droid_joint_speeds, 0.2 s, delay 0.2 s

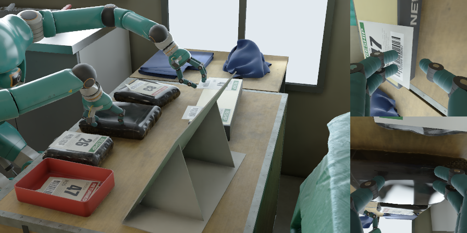R joints 101 64 -56 94 105 -73 -138, 565 -89 65, -1 52 -86, -99 -12 -6, 70, tips 0 -44 145, 12 44 146, -12 43 146. L joints 108 68 -73 79 -117 56 -132, 768 294 68, 64 3 -76, -76 -4 -65, 30, tips 0 24 145, 12 -23 146, -12 -23 147. Torso joints 284. Base. Camera 1161 -1232 713, -27 85 -45, 96 29 -3

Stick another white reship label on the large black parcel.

[0.00, -0.01, 0.00, -0.01, 0.01, -0.01, -0.01, 0.44, 0.000, 0.000, 0.000, 0.000, 0.000, 0.000, 0.000, 0.000, 0.000, 0.00, -0.02, 0.00, -0.03, 0.00, -0.01, -0.02, 0.76, 0.000, 0.000, 0.000, 0.000, 0.000, 0.000, 0.000, 0.000, 0.000, 0.000, 0.000, 0.000, 0.00]
